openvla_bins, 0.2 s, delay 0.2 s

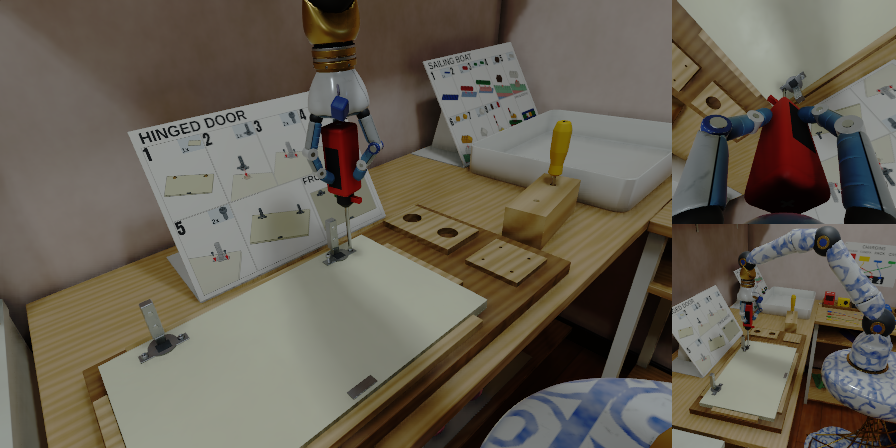R 12 -83 621, 9 87 48, -88 -16 45, 40, tips 0 -23 145, 22 13 146, -28 20 146. Base. Camera 416, -9 -87 -48

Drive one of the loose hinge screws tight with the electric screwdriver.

128 124 126 129 127 128 45 128 128 128 128 129 128 129 126 126 128 128 128
